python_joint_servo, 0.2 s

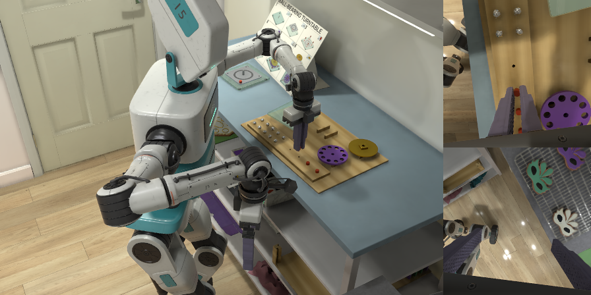R joints 6 110 11 119 116 -94 31, 324 -393 196, 0 0 -100, 0 -100 0, 128. L joints 92 51 -91 116 -89 90 19, 409 206 63, 1 0 -100, 71 70 0, 11. Torso joints 359. Base. Camera 428 -1289 1194, -15 78 -61, 98 18 -2
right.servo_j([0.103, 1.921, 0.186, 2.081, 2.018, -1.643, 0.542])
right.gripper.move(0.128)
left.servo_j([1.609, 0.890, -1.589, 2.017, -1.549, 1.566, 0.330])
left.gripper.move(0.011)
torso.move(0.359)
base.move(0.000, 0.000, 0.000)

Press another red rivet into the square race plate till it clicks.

right.servo_j([0.102, 1.922, 0.187, 2.083, 2.019, -1.642, 0.544])
left.servo_j([1.635, 1.021, -1.561, 2.084, -1.512, 1.607, 0.267])
left.gripper.move(0.000)
